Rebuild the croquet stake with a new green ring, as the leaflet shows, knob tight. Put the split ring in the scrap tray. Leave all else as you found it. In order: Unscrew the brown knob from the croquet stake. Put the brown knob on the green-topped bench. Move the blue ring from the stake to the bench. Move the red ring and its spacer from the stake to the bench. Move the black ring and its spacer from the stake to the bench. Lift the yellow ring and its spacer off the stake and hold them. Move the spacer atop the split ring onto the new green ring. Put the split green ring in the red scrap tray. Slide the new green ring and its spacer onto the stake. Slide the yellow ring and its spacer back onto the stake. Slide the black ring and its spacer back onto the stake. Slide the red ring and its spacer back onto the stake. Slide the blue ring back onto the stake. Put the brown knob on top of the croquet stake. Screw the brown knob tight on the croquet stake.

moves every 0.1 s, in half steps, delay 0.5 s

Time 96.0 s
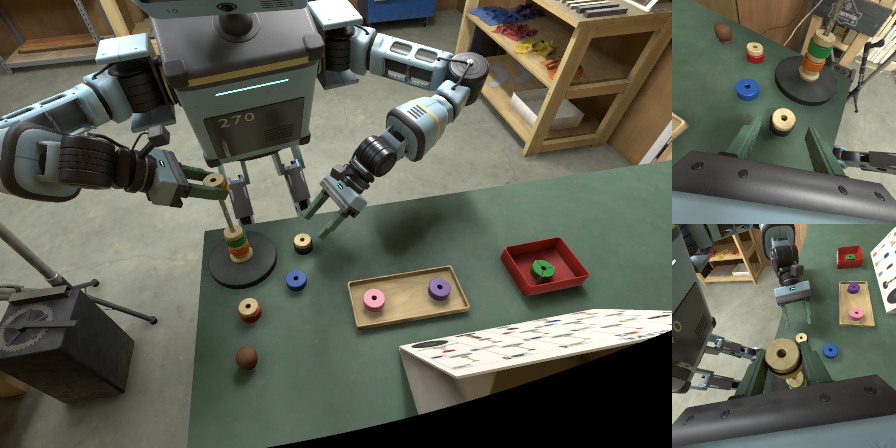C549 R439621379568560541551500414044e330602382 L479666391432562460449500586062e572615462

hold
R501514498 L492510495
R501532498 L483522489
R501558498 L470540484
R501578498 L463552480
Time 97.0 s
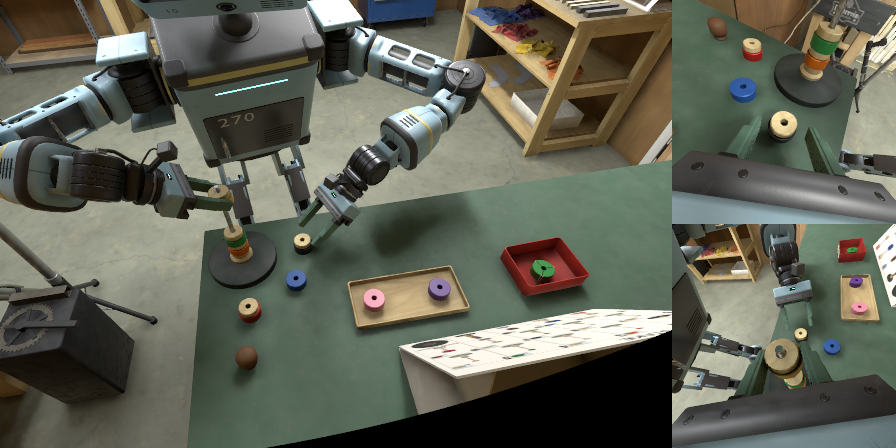C549 R439634379568561540551500414044e329607383 L473674388432562460449500586062e568620456

R501508498500500500518e501494498
hold
hold
hold
hold
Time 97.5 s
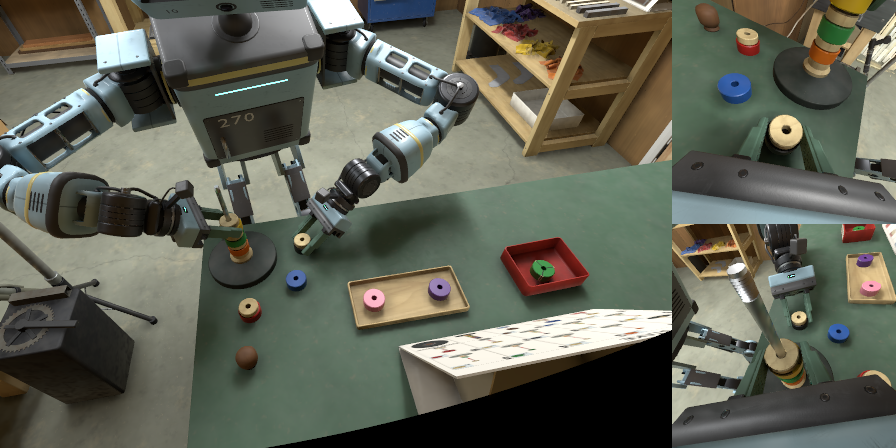C549 R439650379569561540551500414044e329614383 L470678386432562460449500586044e566623453

hold
R487498494 L500484500
R472496485 L498462499e506474499
R453494469 L496430500e507458497
R443496455 L491408499e505450496
R463502439 L485396498e501446491
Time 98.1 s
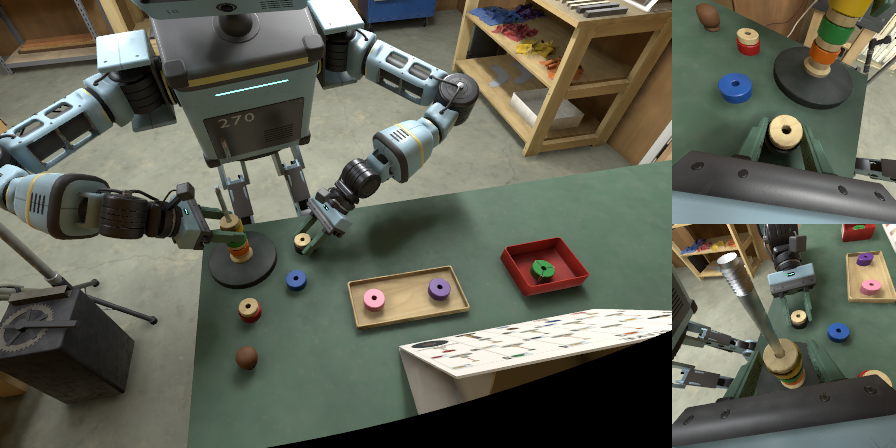C549 R439651379569561540551500414062e329613383 L471678386432562460449500586044e566623453

R493510428 L477394495e497446486
R521518421 L474396493e489446479
R534520415499500502500 L472394492e484446476
R539524414 L471398494e481446477
R538524416 L469396493e479444477
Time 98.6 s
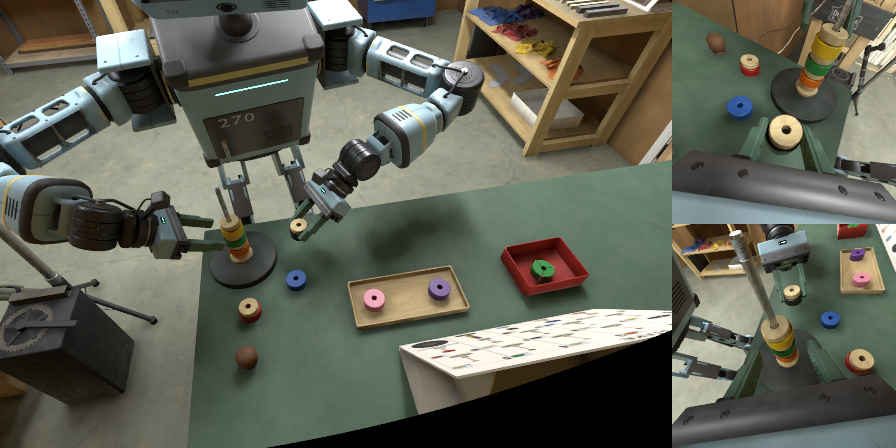C549 R429650369569561540551500414062e325612386 L469659386432562460449500586044e567612452

R534538430 L465398492e475440475
R525552448 L457404490
R515550469 L437424484
R505540489 L417452479
R499520497 L409476476
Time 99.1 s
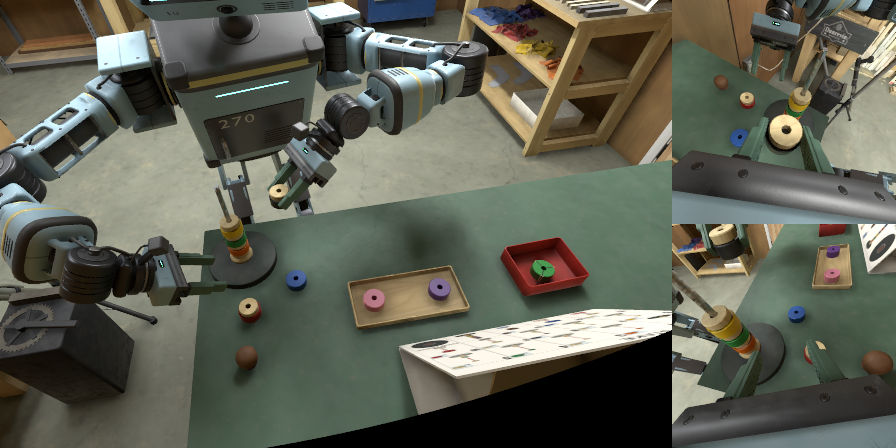C549 R437655347568561540551500414062e342616376 L461631384432562460449500586044e563598447

L417496479e435478450
R502502501 L443512486e455488467
L472520492
L492516497
hold
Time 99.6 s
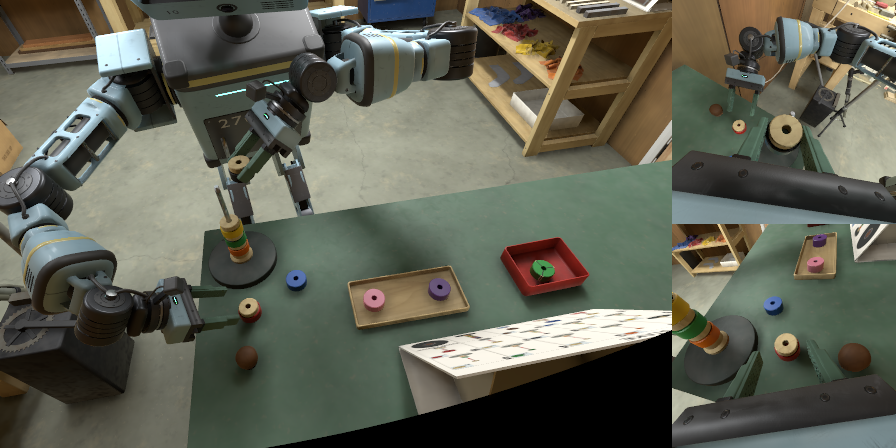C549 R440666339568561540551500414062e351621373 L443614379432562460449500586044e549586434

hold
hold
L502502501
L502506501
L500510500
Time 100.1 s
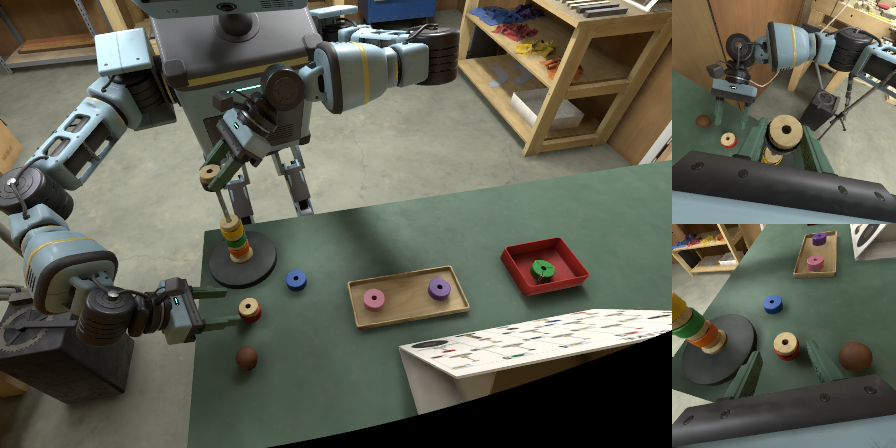C549 R440666339568561540551500414062e351621373 L435617377432562460449500586044e543585429

L500510500
L500510500
L500512500
L500512500
L500510500
L500510500
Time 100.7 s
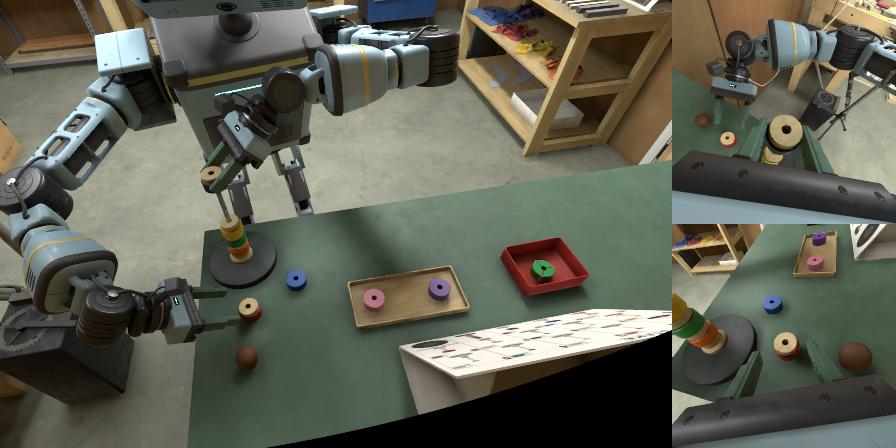C549 R440666339568561540551500414062e351621373 L435618377432562460449500586044e543586429

L500512500
L500510500
hold
hold
hold
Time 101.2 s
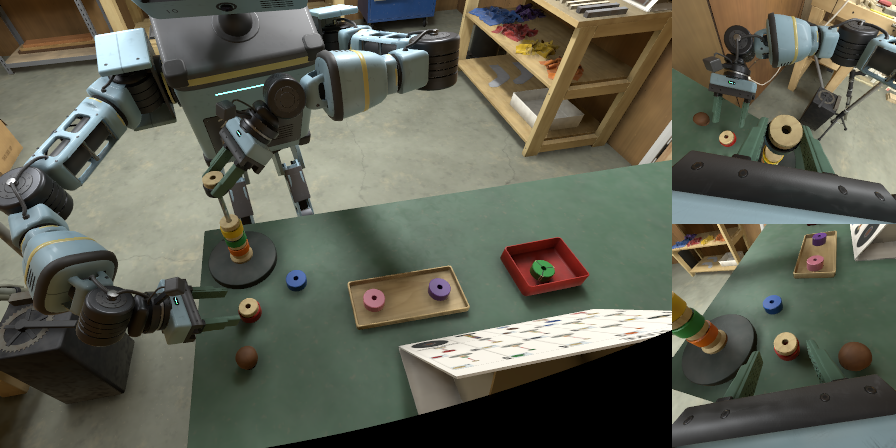C549 R440666339568561540551500414062e351621373 L435621377432562460449501586044e543587429

R508510503 L500510500
R516522508 L500524500
R530540516 L502540501
R537550520e512514500 L502552501e502524497
R532544517e520522498 L502566501e501532494
R520528510500500500466e515520502 L502570501e503540492
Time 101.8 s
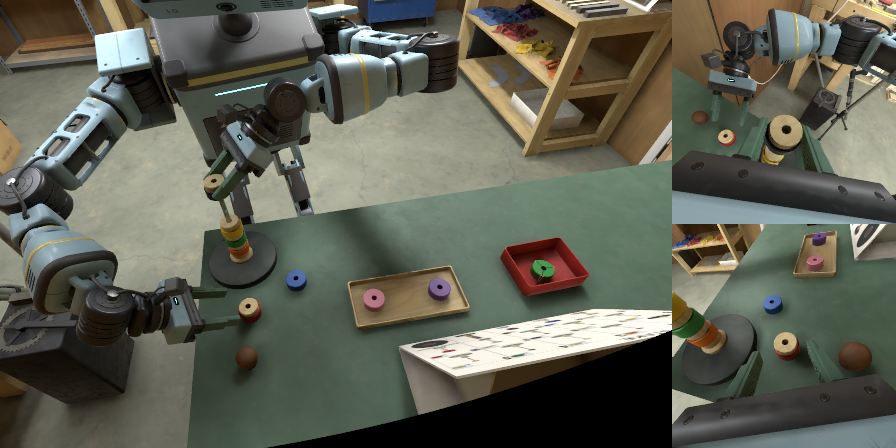C549 R440666339568561540551500414062e351621373 L435623377432562460449500586044e543588429

R511514505e509510501 L502554501e500532496
L502536501
R499502502500500500500 L502514501
L502504501500500500518
L502500501
